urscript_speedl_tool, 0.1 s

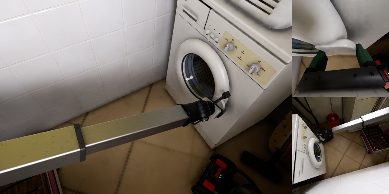R 352 783 488, 64 60 48, 59 1 -81, 78. Camera 1244, 1 82 57, 100 -1 0

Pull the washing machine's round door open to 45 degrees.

speedl(in_tool([-0.023, -0.017, -0.030, -0.07, 0.00, 0.05]), a=5)
rq_move(70)
